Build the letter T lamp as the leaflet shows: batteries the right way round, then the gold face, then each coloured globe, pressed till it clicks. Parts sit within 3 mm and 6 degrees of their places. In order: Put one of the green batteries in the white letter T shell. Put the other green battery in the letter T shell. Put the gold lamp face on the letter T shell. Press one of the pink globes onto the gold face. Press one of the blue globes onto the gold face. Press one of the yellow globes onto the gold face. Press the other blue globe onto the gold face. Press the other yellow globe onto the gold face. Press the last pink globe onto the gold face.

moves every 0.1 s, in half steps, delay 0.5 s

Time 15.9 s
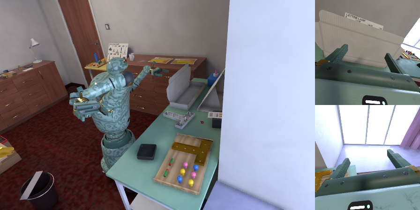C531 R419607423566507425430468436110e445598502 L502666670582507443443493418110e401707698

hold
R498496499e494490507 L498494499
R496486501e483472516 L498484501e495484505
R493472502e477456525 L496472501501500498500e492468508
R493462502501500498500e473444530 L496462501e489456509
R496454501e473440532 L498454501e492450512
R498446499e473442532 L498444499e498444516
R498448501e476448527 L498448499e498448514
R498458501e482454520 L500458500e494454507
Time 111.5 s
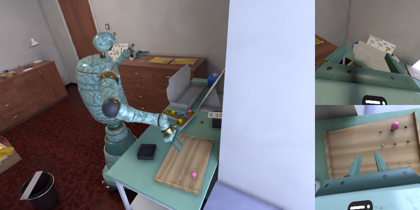C531 R514697445549585479461500408040e433606437 L465621697598508484484493401110e353654685

R517524459494508490500
R510516486
hold
hold
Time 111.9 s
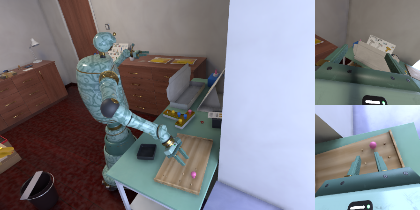C531 R517699421557575466449500414040e434607437 L465621697598508484484493401110e353654685

hold
hold
R505510505
R512524509
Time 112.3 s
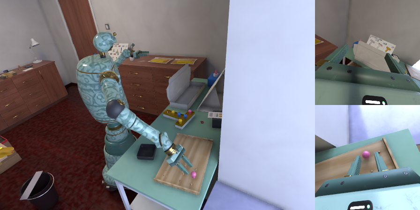C531 R519702416559572463447500416040e438609438 L466621697598508484485493401110e353654685

R523534500
R530538488
R525530486
R515520490
hold
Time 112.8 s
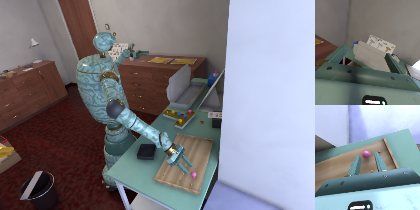C531 R520704417559572463447500416040e440611439 L465620697598508484485493401110e353654685

hold
hold
R500500500500500500460
hold
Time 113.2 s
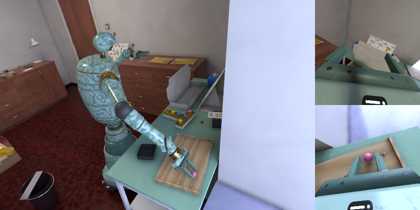C531 R525711414559572463447500415040e448616443 L466621697598508484485493401110e353654685

hold
hold
hold
hold
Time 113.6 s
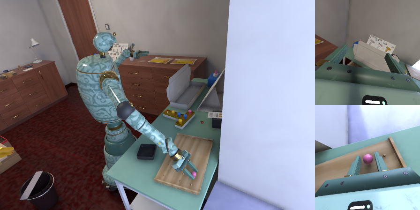C531 R526712414559572463447500415035e448616443 L466621697598508484485493401110e353654685

R500476500
R501452504
R500436529500496500500
R502434561500490500500
R505452588500486500500
R507476605500484500500
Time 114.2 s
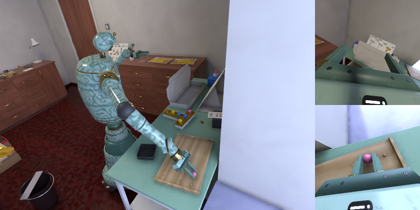C531 R526710414559572463446500416025e447615443 L466621697598508484485493401110e353654685

R508490614500482500500
R508496616500480500500
R506500616500480500500
R503502617500480500500
